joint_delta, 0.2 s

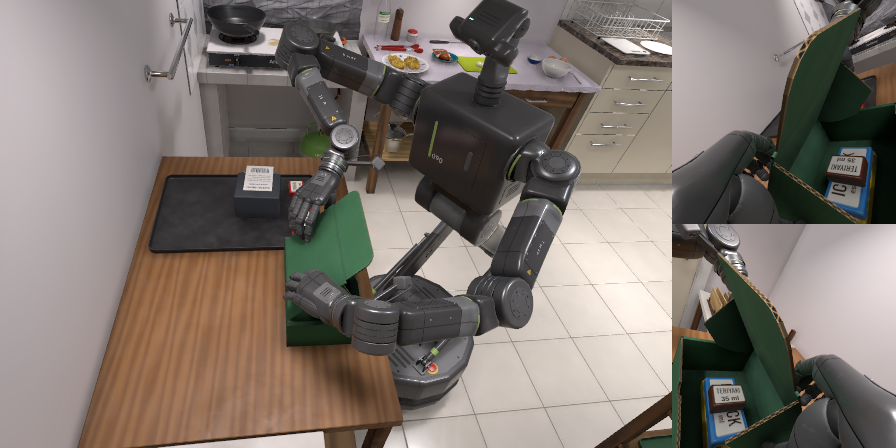R joints 120 40 -122 130 27 -51 108, 478 -53 132, 29 27 -92, 89 26 37, 58, tips 15 11 124, 21 86 125, 4 83 125, -12 81 121, -28 82 109. L joints 71 21 -37 56 100 -87 -55, 589 90 117, -12 -38 -92, -14 92 -36, 61, tips 15 -9 125, 21 -86 125, 4 -84 125, -12 -82 122, -28 -85 109. Torso joints 234. Base. Camera 934 473 801, -52 -53 -68, -77 63 10

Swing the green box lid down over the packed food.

R532492476476576576433501t501499500i500499500m500500500r500500500l500501500 L514501502486501492501503t500502500i500499500m500498500r500496500l501497500 B500500500
